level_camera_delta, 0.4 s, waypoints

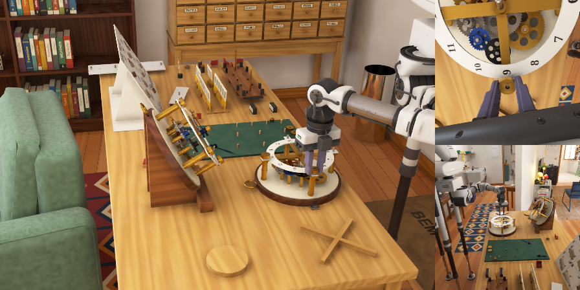R 277 740 1242, 0 100 0, 93 0 36, 24. Base. Camera 848, 1 48 88, 100 -2 0

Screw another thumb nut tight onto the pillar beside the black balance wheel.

R500500500501600499476 B500500500
